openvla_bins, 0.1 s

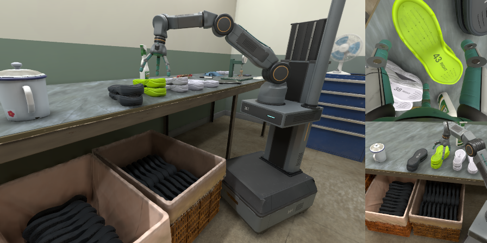R -146 -270 1002, -16 97 19, -88 -22 43, 142, tips 0 -82 147, 72 41 146, -72 41 147. Camera 979, 3 -94 -33

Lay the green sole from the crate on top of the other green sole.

140 122 120 126 124 140 255 128 128 128 128 128 128 128 128 128
